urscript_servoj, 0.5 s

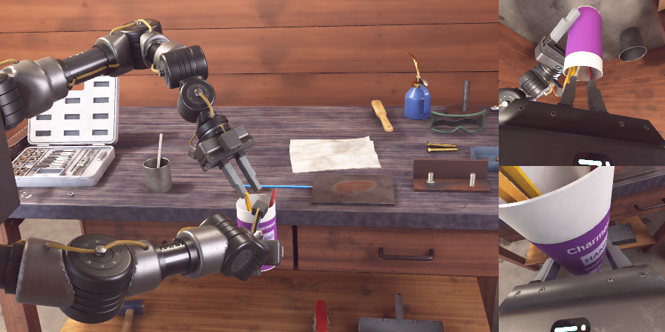R joints 70 -11 -84 43 -37 20 -130, 587 249 865, -2 87 -50, 100 2 0, 76. L joints 100 59 -97 119 -49 -11 102, 574 256 1003, 54 -41 -73, 69 72 10, 22. Torso joints 696. Camera 796 -956 1609, -16 90 -41, 99 15 -6
servoj([1.2271, -0.1972, -1.4620, 0.7517, -0.6427, 0.3460, -2.2661]) # right
rq_move(80) # right
servoj([1.7482, 1.0269, -1.6904, 2.0841, -0.8621, -0.1967, 1.7821]) # left
rq_move(205) # left
set_torso([0.696])

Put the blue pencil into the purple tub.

servoj([1.2275, -0.1982, -1.4622, 0.7507, -0.6427, 0.3460, -2.2658]) # right
rq_move(93) # right
servoj([1.8789, 1.1384, -1.6625, 2.1383, -1.0345, -0.0644, 1.5051]) # left
rq_move(173) # left
